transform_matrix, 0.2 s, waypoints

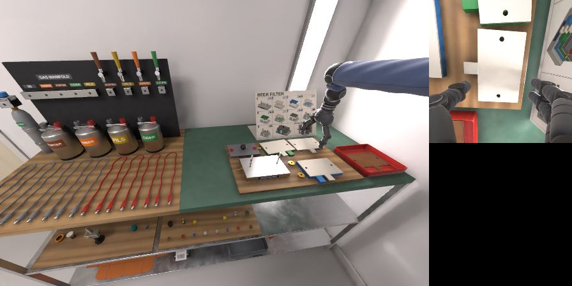R 995 -271 65, 1 1 -100, 88 47 2, 120, tips 0 -72 176, 15 71 178, -15 70 178. Base. Camera 140 26 539, 76 28 -59, 35 -94 -1
matrix: -0.469 0.883 0.012 0.995 0.883 0.469 0.014 -0.271 0.007 0.017 -1.000 0.065; gripper: 0.120; thumb: 0.000 -0.072 0.176; index: 0.015 0.071 0.178; middle: -0.015 0.070 0.178
base: 0.000 0.000 0.000

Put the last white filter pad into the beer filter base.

matrix: -0.469 0.883 0.011 0.995 0.883 0.469 0.014 -0.272 0.007 0.017 -1.000 0.053; gripper: 0.094; thumb: 0.000 -0.056 0.176; index: 0.015 0.058 0.178; middle: -0.015 0.058 0.178
